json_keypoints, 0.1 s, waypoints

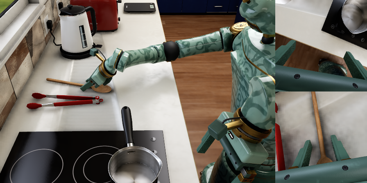R 777 -104 11, 70 -22 -68, -30 -95 0, 44. L 417 454 179, 34 3 -94, 17 -99 3, 110. Camera 589 805 654, -2 -80 -60, -100 2 1
{"right": {"points": [693.8, -77.9, 92.8, 786.8, -73.8, 10.7, 767.9, -134.8, 11.0]}, "left": {"points": [376.0, 451.1, 292.2, 427.6, 390.3, 181.5, 405.8, 518.4, 177.3]}}

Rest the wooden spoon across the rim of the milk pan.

{"right": {"points": [692.6, -78.8, 92.6, 785.8, -74.4, 10.7, 767.2, -135.5, 11.1]}, "left": {"points": [375.7, 451.6, 292.2, 427.3, 390.6, 181.6, 405.5, 518.7, 177.1]}}
